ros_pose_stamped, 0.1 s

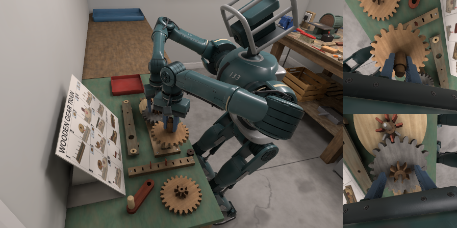R 410 -43 98, 0 0 -100, -100 -1 0, 64. L 411 180 185, 0 1 -100, 79 -61 0, 24. Base. Camera 569 712 694, -22 -74 -63, -97 25 4
right_pose: {position: {x: 0.4100, y: -0.0428, z: 0.0975}, orientation: {x: -0.710, y: 0.704, z: 0.002, w: 0.001}}
right_gripper: {position: 0.0640}
left_pose: {position: {x: 0.4105, y: 0.1803, z: 0.1849}, orientation: {x: -0.897, y: -0.443, z: -0.003, w: 0.002}}
left_gripper: {position: 0.0243}
base: {forward: 0.0000, left: 0.0000, turn_left: 0.000}

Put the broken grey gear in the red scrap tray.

right_pose: {position: {x: 0.4100, y: -0.0428, z: 0.0895}, orientation: {x: -0.710, y: 0.704, z: 0.002, w: 0.002}}
left_pose: {position: {x: 0.4106, y: 0.1803, z: 0.1853}, orientation: {x: -0.897, y: -0.443, z: -0.003, w: 0.002}}
left_gripper: {position: 0.0134}
base: {forward: 0.0000, left: -0.0001, turn_left: 0.000}
